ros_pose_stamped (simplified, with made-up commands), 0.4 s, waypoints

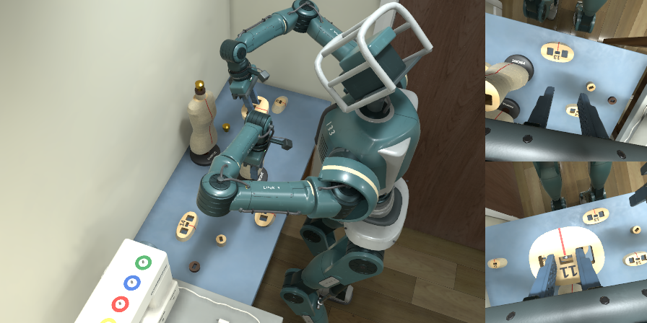R 389 -98 370, -31 0 -95, 1 100 0, 29. L 315 76 287, 0 -1 -100, 1 100 -1, 36. Base. Camera 14 1032 1567, 21 -59 -78, -94 -34 0
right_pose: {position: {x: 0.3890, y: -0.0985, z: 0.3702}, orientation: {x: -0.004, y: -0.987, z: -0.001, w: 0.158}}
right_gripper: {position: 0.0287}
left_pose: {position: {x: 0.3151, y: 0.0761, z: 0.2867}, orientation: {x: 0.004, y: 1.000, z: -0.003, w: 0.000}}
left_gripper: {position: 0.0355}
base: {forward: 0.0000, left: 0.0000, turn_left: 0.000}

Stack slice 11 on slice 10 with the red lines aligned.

right_pose: {position: {x: 0.3901, y: -0.0993, z: 0.3645}, orientation: {x: -0.003, y: -0.987, z: -0.001, w: 0.158}}
right_gripper: {position: 0.0267}
left_pose: {position: {x: 0.3153, y: 0.0761, z: 0.2864}, orientation: {x: 0.004, y: 1.000, z: -0.003, w: 0.000}}
base: {forward: 0.0000, left: 0.0002, turn_left: 0.000}
